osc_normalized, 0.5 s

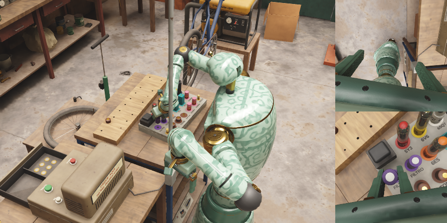R 440 -98 128, 44 -33 -84, -60 -80 0, 26. L 152 452 334, 0 -1 -100, 90 -43 0, 110. Base. Camera -83 1302 1390, 24 -73 -64, -95 -31 0

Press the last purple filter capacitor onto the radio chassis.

[0.003, -0.002, -0.243, 0.000, 0.000, 0.000, 1.00, 0.000, 0.000, 0.000, 0.000, 0.000, 0.000, -1.00, 0.000, 0.000, 0.000]
